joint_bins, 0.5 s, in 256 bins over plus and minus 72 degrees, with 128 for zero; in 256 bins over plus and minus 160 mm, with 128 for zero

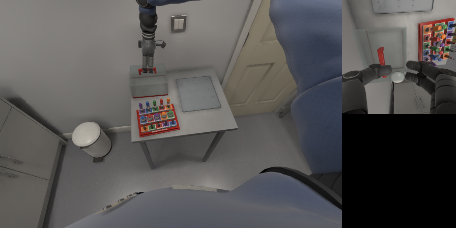R joints 98 17 -111 83 -67 15 -14, 838 11 1061, -6 11 -99, -99 14 8, 30, tips 0 -27 158, 15 25 160, -15 26 160. Torso joints 877. Base. Head -8 57. Camera 128 -14 1678, 53 -7 -84, -14 -99 0

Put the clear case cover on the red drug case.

126 117 122 111 128 128 113 50 128 128 128 128 128 128 128 128 128 128 128 128 128 128 128
